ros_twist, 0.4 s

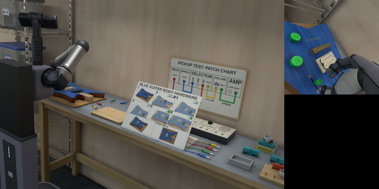R 358 146 107, 0 0 -100, 98 20 0, 24, tips 13 21 104, 20 58 105, 5 58 105, -8 34 55. Base. Camera -936 -1417 655, 80 52 -28, 56 -82 8

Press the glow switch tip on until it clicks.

twist: {linear: {x: 0.000, y: 0.000, z: 0.002}, angular: {x: 0.00, y: 0.00, z: 0.00}}
gripper: {position: 0.025}
thumb: {thumb_x: 0.000, thumb_y: 0.000, thumb_z: 0.000}
index: {index_x: 0.000, index_y: 0.000, index_z: 0.000}
middle: {middle_x: 0.000, middle_y: 0.000, middle_z: 0.000}
ring: {ring_x: 0.000, ring_y: 0.000, ring_z: 0.000}
cmd_vel: {linear: {x: 0.000, y: 0.000}, angular: {z: 0.000}}
